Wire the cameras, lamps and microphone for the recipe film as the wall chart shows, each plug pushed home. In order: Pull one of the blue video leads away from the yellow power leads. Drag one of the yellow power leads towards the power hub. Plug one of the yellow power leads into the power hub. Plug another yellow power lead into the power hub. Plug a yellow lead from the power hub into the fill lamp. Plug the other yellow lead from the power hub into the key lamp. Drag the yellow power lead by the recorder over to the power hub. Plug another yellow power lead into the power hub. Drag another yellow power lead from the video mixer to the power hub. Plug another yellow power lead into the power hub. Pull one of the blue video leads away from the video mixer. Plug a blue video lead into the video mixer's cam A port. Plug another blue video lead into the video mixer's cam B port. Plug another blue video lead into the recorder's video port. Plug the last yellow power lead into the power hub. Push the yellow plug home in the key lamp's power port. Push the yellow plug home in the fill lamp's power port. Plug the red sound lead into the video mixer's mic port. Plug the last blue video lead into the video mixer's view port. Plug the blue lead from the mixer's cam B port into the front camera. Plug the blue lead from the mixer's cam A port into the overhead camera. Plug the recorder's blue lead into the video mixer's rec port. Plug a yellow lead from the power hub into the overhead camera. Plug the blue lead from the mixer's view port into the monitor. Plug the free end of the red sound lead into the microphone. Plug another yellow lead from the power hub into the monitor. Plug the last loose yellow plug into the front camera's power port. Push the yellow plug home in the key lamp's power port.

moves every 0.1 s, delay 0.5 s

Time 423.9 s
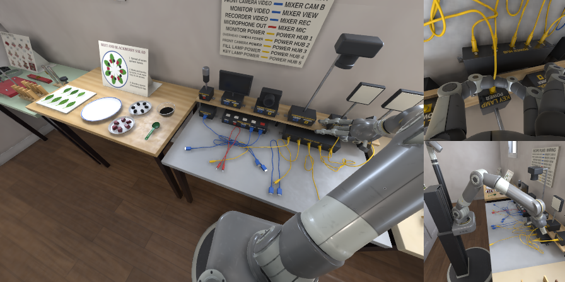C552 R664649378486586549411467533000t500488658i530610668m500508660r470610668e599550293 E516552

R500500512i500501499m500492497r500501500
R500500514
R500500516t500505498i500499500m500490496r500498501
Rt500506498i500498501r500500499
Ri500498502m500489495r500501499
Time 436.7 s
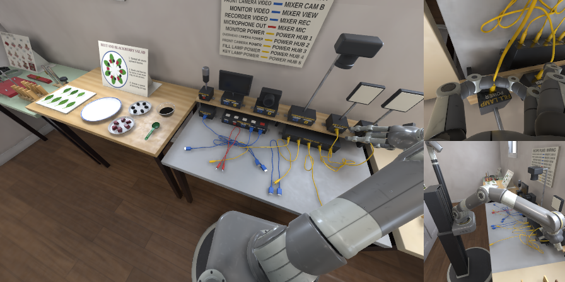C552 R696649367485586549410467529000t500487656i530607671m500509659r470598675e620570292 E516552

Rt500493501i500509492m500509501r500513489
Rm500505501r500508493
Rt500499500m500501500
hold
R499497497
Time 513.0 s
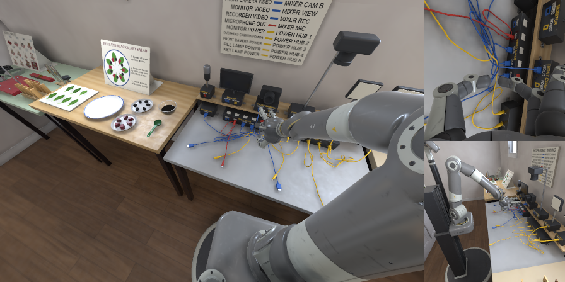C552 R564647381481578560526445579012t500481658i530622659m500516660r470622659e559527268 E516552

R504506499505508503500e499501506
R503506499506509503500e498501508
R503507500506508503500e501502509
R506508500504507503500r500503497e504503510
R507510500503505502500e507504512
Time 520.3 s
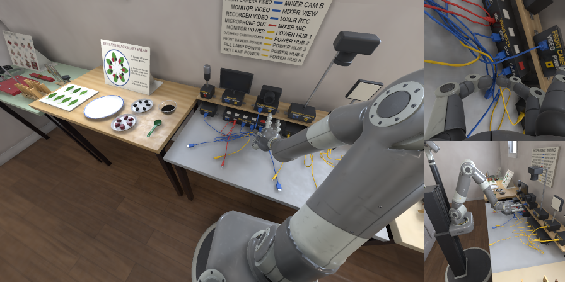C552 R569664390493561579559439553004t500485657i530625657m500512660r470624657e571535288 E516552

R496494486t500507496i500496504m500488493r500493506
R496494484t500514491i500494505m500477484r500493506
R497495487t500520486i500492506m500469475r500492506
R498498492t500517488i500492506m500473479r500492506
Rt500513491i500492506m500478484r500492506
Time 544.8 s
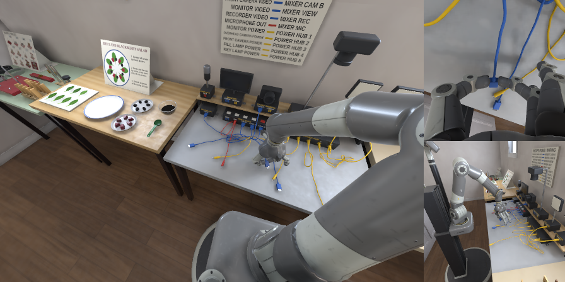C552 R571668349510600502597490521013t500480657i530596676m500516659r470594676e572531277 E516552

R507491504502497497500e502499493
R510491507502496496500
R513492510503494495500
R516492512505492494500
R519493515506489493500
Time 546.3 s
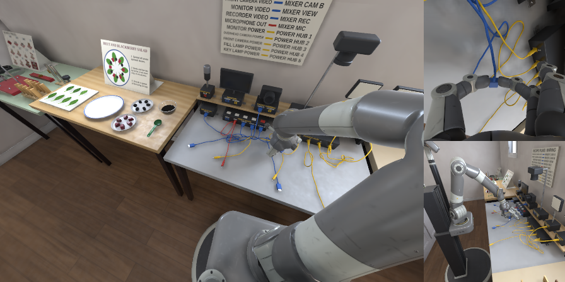C552 R591659366530591528575459552013t500480657i530596676m500516659r470594676e570530273 E516552

R502484515502477487500
R500486512500477487500
R499488509499477488500
R497490507499478488500
R495492504498478488500
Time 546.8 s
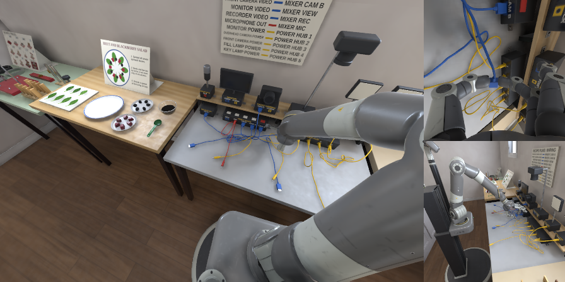C552 R598651379535580550536440571013t500480657i530596676m500516659r470594676e568529272 E516552

R495494501496478488500
R496496499495479489500
R496498498496484492500
R498499497497489494500
R499500497497491495500e488498502
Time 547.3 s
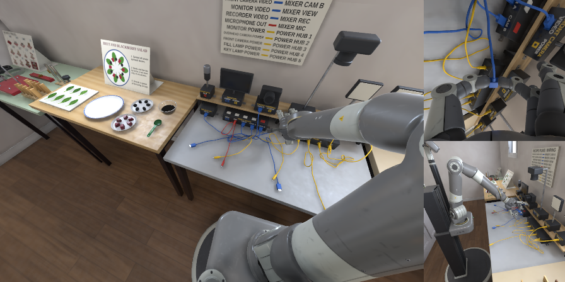C552 R597644386527572564482438577013t500480657i530596676m500516659r470594676e565528269 E516552

R499500497497492496500
R497500496496490495500
R499502491494487492500
R500504487492483490500
R500505484491482489500
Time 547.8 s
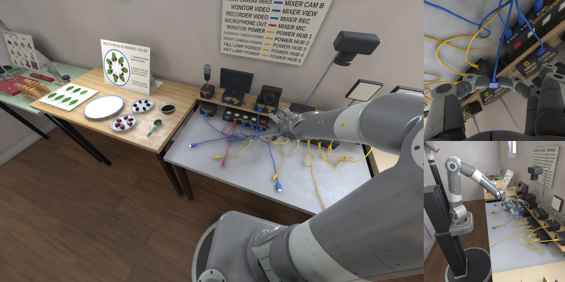C552 R595642385519573566450449570013t500480657i530596676m500516659r470594676e561527268 E516552

R502505483491483490500
R504505485491485491500
R506505489492487492500
R510504496493490493500
R515504503493492494500
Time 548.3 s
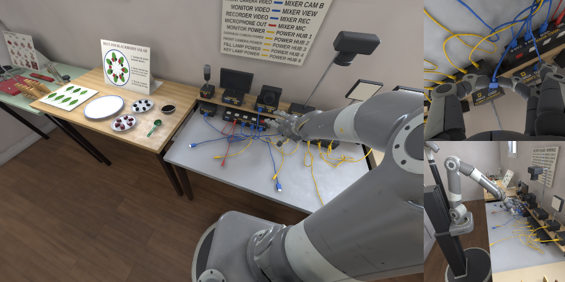C552 R594643381514577563429464560013t500480657i530596676m500516659r470594676e557526267 E516552

R519504512494493495500
R520503518496495497500
R520502522498497498500
R519502524499498498500
R518502526499499499500
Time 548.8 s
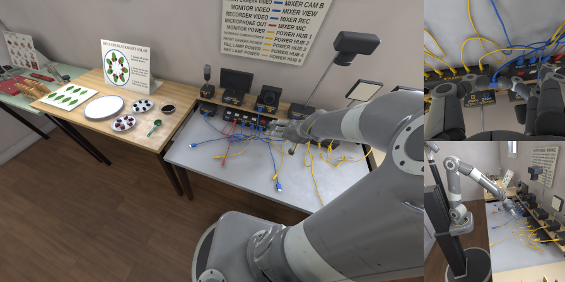C552 R597646375512583554410486541013t500480657i530596676m500516659r470594676e557526267 E516552

R518501526
R515500523
R513500519
R508500512
R503500506
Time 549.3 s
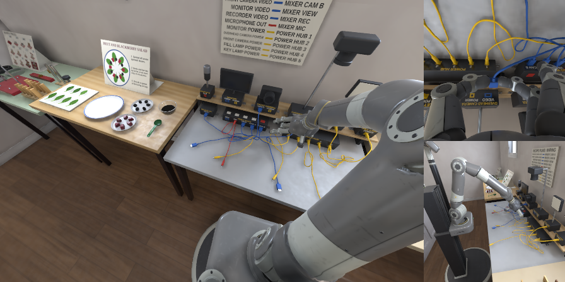C552 R607648384512586549406494534013t500480657i530596676m500516659r470594676e566530278 E516552

hold
hold
R501500500
hold
hold
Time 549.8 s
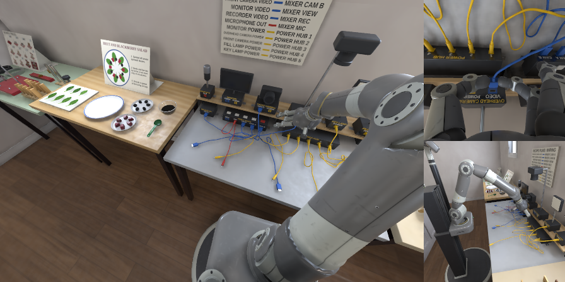C552 R615648396512587548406494534013t500480657i530596676m500516659r470594676e572534287 E516552

R501499502500499500500
R502499505499499500500
R504499508499498500500
R504500511499498501500
R506500511499498501500
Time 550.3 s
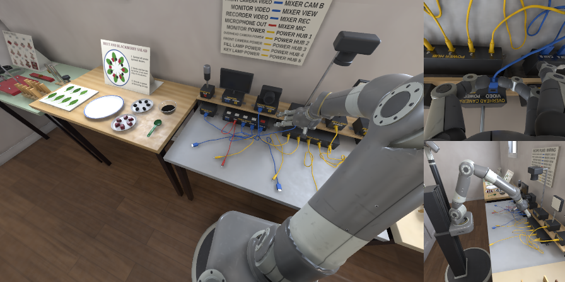C552 R615648396512587549406494534013t500480657i530596676m500516659r470594676e572535287 E516552

R505500510
R503500508499499500500
R501500506
R501502504
R502501503
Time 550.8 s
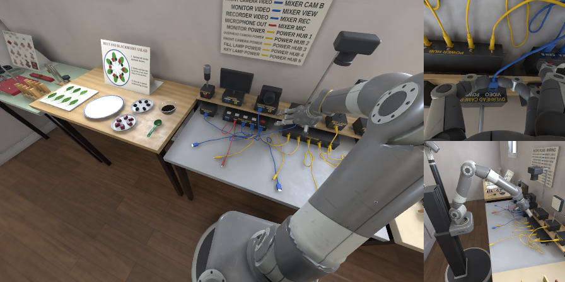C552 R617648400511587548405494532013t500480657i530596676m500516659r470594676e574536290 E516552

R502500502e498501504
R501500502
R500500503
R502500503
R502499504
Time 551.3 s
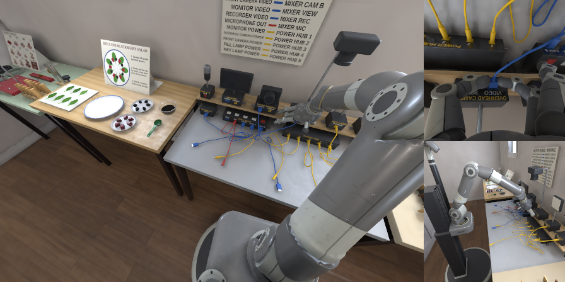C552 R618649404510588547405495530013t500480657i530596676m500516659r470594676e577539294 E516552

R502499504
R502499505
R502499506
R502499506
R502500507
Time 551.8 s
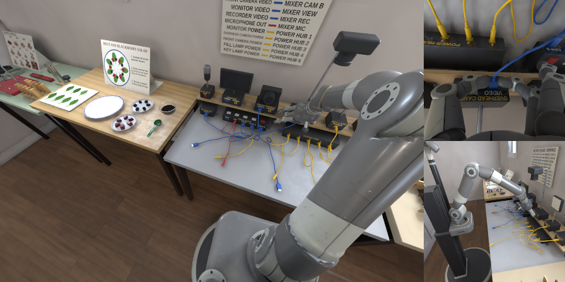C552 R618649405510588547405494530013t500480657i530596676m500516659r470594676e576539295 E516552

R503500508
R503500508
R502499506
R503499507
R503499509
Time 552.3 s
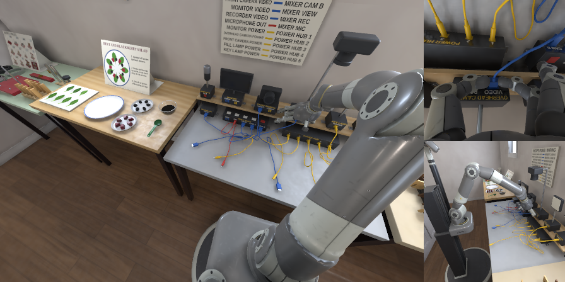C552 R619649406510588547405494530013t500480657i530596676m500516659r470594676e576539296 E516552

R504499510
hold
hold
R503498507
R503498506
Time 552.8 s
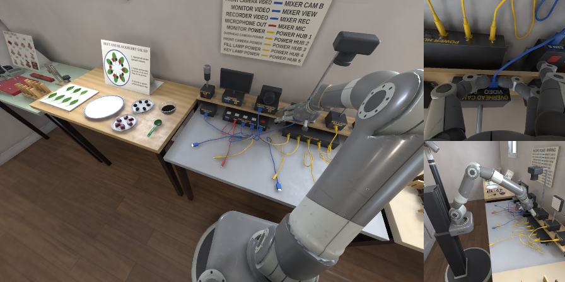C552 R619649407510588547405494531013t500480657i530596676m500516659r470594676e577540297 E516552

R502498503
R501499500
R500499499
R500499498
hold
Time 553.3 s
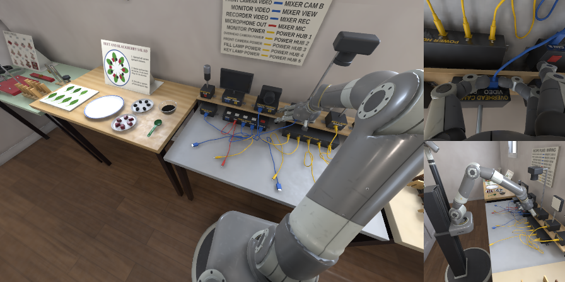C552 R619649407510588547405494531013t500480657i530596676m500516659r470594676e577540297 E516552

hold
R501500501
R502500503
R503499505
R503499506
R502499503
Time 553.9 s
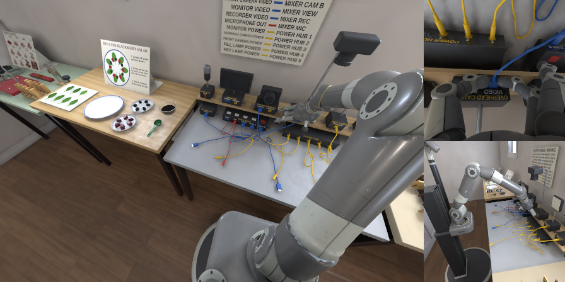C552 R619649406510588547405495530013t500480657i530596676m500516659r470594676e576540295 E516552

R501499501t500515492i500499500m500474485
Rt500505498i500499500m500490496
Rt500499500i500501500m500500501
R501500501t500498500i500501500m500502500
Rt500497500m500502500
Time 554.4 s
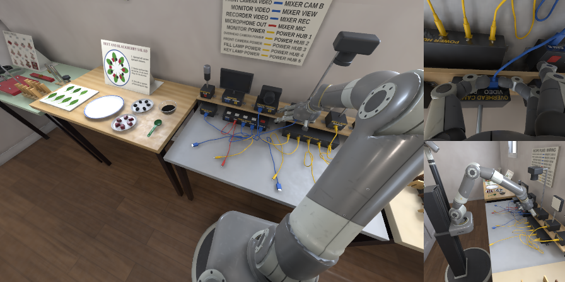C552 R619649407510588547405494530013t500480657i530596676m500516659r470594676e577540297 E516552

Rt500496499m500503499
Rt500494500i500513492m500506499r500514493
Rt500496500i500516490m500506499r500517491
Rt500498501i500516490m500505500r500515492
Ri500516489m500503500r500526483
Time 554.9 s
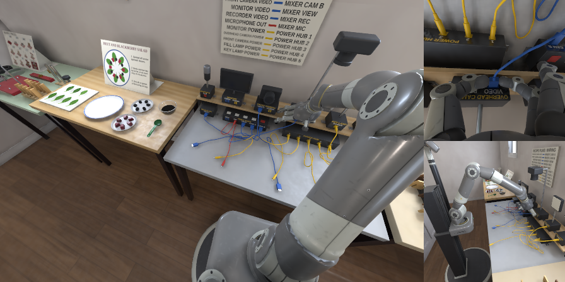C552 R619649407510588547405495530017t500478657i530597676m500519660r470594676e577540296 E516552

R497498500i500513491r500528481
R495496497i500510492r500530478
R489494493m500499500r500530476
R484492484i500503498m500497500r500530474
R480491476i500504496r500532472
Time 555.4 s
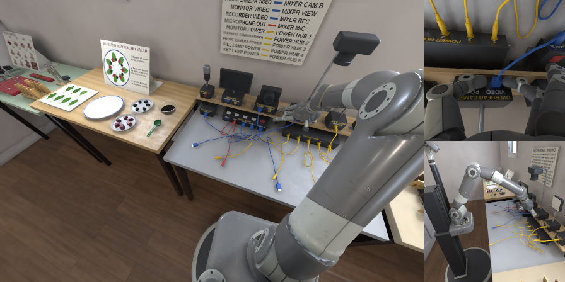C552 R620649407510588546405495531030t500473657i530612667m500526660r470599674e576540296 E516552

R483493471i500503497m500497500r500515485
R490497471r500499501
R494500478r500493507
R495500488r500495505
R497500495
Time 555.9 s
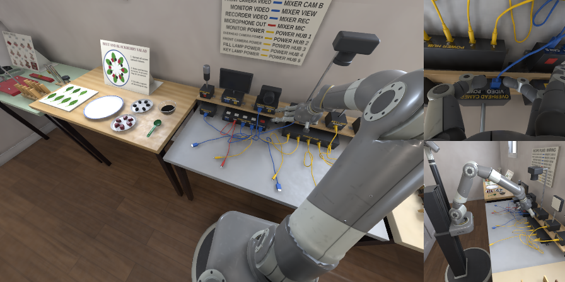C552 R616646399510588547405495531030t500473658i530623658m500526660r470629653e573536289 E516552

R499500498
hold
hold
R497498502t500504500m500496500r500501499
R492495503t500505500m500495500
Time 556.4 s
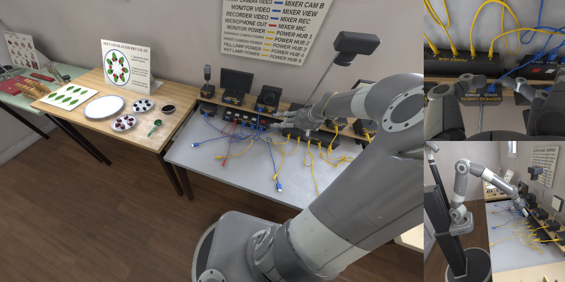C552 R612645389510588547405495530028t500473658i530625657m500525660r470624658e569532282 E516552

R482493508498500501500m500495500
R471493512495500502500t500504500m500496500r500502498
R460495517492500502500t500503500m500497500
R455497519491500503500t500500499m500497499
R453499520491500503500t500505497i500495504m500489495r500500499
R454501520491500503500t500501499i500500501m500497499r500503497
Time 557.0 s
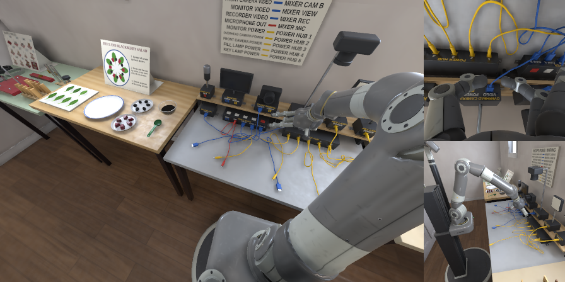C552 R610644390510588547405495530023t500475658i530625657m500522660r470623659e568532281 E516552

R454504519491500503500t500505498i500495504m500492497r500500499
R457508518491500503500t500500502i500503498m500506503r500505496
R467511514494500502500
R478511509497500501500r500508493
R489508504m500503501r500505496
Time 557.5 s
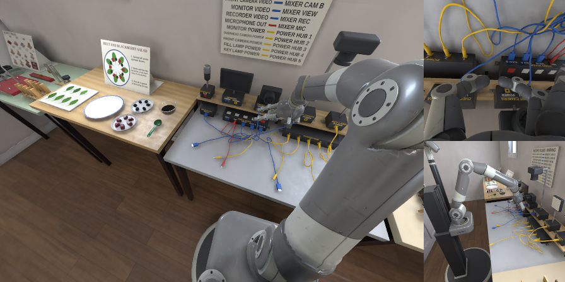C552 R589642399505594534405494531013t500479657i530624657m500516659r470621660e563533289 E516552

R496505502t500499500
hold
R500501500
R501502500
R500505500
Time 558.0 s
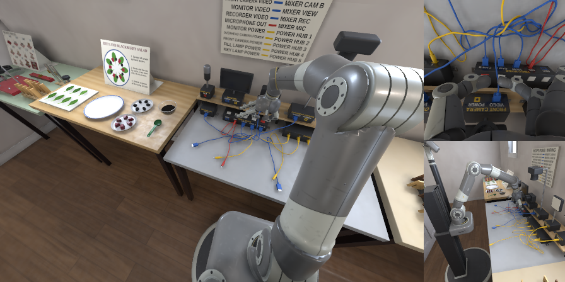C552 R569647407502598521405495532012t500481658i530625657m500517660r470622659e560539302 E516552

R500511499
R500516499
R500520499
R499521500
R499522500
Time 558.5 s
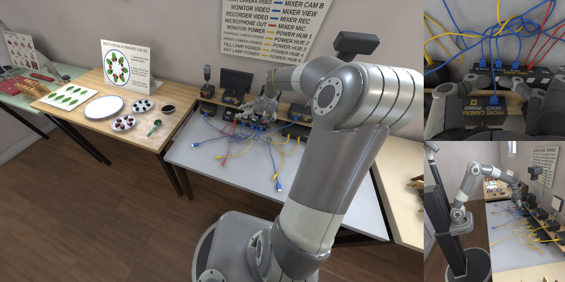C552 R568648407502598522405495532014t500480658i530625657m500518660r470625657e560540303 E516552

R499521499
R497518500
R494514501
R491509501
R491505501
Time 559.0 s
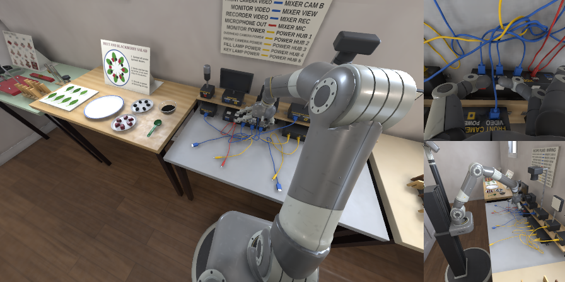C552 R567657407502598522405495532014t500480658i530624657m500518660r470625657e560542306 E516552

R492503501
R494502501
hold
hold
hold
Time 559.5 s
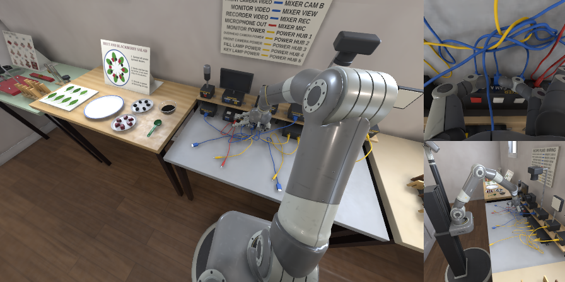C552 R565667407502598522405495532014t500480658i530624657m500518660r470625657e560544310 E516552

R500501500t500501500m500499500
R500503500t500506498i500498501m500491496r500497503
R500506500t500504500i500500499m500497500r500499500
R500508500t500505497i500499500m500492496r500498502
R500508500t500512493i500499500m500483490r500496503
R500507500t500501499i500505496m500497499r500503498
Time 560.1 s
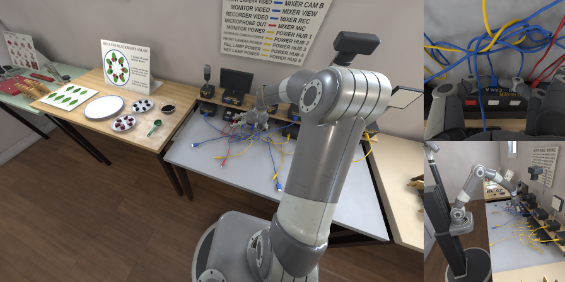C552 R562668408502598522405495532014t500480658i530624657m500518660r470625657e559545311 E516552

R500506500t500506498i500503497m500491497r500500499
R500504500t500497503i500508493m500506505r500504496
Ri500505495
Ri500504496
R501501501i500507494
